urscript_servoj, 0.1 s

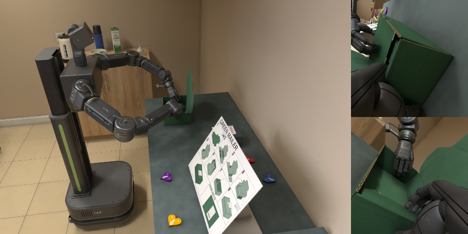R joints 65 48 -72 92 107 -43 -43, 560 -107 820, 12 29 -95, 34 89 31, 37, tips 12 15 104, 18 64 105, 4 65 105, -11 65 102, -23 64 92. L joints 79 44 -94 92 97 -37 -62, 577 109 781, 44 -2 -90, 5 100 1, 5, tips 11 -30 103, 17 -47 105, 4 -48 104, -10 -48 102, -23 -50 92. Torso joints 594. Base. Camera 406 -1462 1662, 9 84 -53, 99 -12 -3
servoj([1.1407, 0.8382, -1.2574, 1.6046, 1.8726, -0.7461, -0.7434]) # right
rq_move(138) # right
set_thumb([0.012, 0.015, 0.104]) # right
set_index([0.018, 0.064, 0.105]) # right
set_middle([0.004, 0.065, 0.105]) # right
set_ring([-0.011, 0.065, 0.102]) # right
set_little([-0.023, 0.064, 0.092]) # right
servoj([1.3812, 0.7737, -1.6377, 1.6077, 1.6995, -0.6448, -1.0868]) # left
rq_move(239) # left
set_thumb([0.011, -0.030, 0.103]) # left
set_index([0.017, -0.047, 0.105]) # left
set_middle([0.004, -0.048, 0.104]) # left
set_ring([-0.010, -0.048, 0.102]) # left
set_little([-0.023, -0.050, 0.092]) # left
set_torso([0.594])
set_base([0.000, 0.000, 0.0000])

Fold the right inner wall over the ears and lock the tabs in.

servoj([1.1891, 0.7795, -1.2912, 1.5286, 1.8620, -0.8806, -0.7828]) # right
rq_move(192) # right
set_thumb([0.013, 0.021, 0.103]) # right
set_index([0.018, 0.063, 0.105]) # right
set_middle([0.004, 0.063, 0.105]) # right
set_ring([-0.011, 0.065, 0.103]) # right
set_little([-0.023, 0.062, 0.092]) # right
servoj([1.3765, 0.7703, -1.6383, 1.6018, 1.7036, -0.6451, -1.0926]) # left
rq_move(255) # left
set_thumb([0.013, -0.042, 0.099]) # left
set_index([0.018, -0.042, 0.103]) # left
set_middle([0.004, -0.045, 0.103]) # left
set_ring([-0.010, -0.046, 0.101]) # left
set_base([0.000, 0.000, -0.0002])
